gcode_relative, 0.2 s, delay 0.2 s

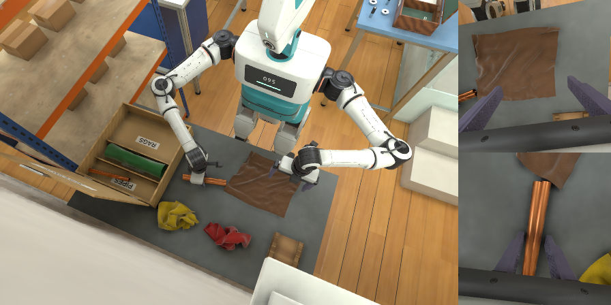R 516 -123 818, 0 0 -100, 96 30 0, 42. L 412 214 963, 0 -9 -100, -7 99 -9, 128. Base. Camera 798 172 1983, -36 -20 -91, -44 90 -2

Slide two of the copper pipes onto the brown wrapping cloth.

T1 G91 G1 X-0.3 Y0.2 Z0.7 A0.0 B0.0 C0.0 S37.6
